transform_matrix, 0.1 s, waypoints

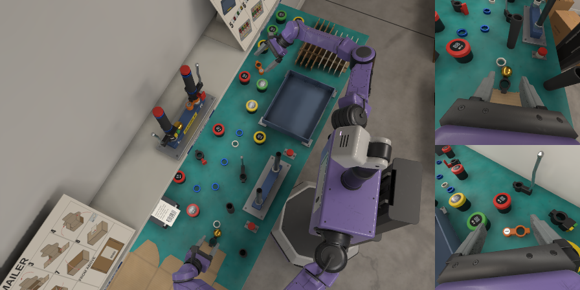R 455 -591 82, 60 48 -64, 63 -78 0, 94. L 494 281 69, -20 -74 -64, -96 27 0, 53. Base. Camera 290 348 1556, 17 -31 -94, -97 -24 -10
right matrix: 0.499 0.630 0.596 0.455 0.402 -0.777 0.484 -0.591 0.768 -0.002 -0.641 0.082; gripper: 0.094
left matrix: -0.172 -0.964 -0.205 0.494 -0.621 0.267 -0.737 0.281 0.765 0.001 -0.645 0.069; gripper: 0.053
base: 0.000 0.000 0.000

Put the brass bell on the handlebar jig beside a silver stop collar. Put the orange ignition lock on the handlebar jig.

right matrix: 0.528 0.571 0.629 0.460 0.372 -0.821 0.433 -0.604 0.764 0.006 -0.646 0.071
left matrix: -0.172 -0.964 -0.205 0.494 -0.621 0.267 -0.737 0.282 0.765 0.001 -0.644 0.069
base: 0.001 0.000 0.000
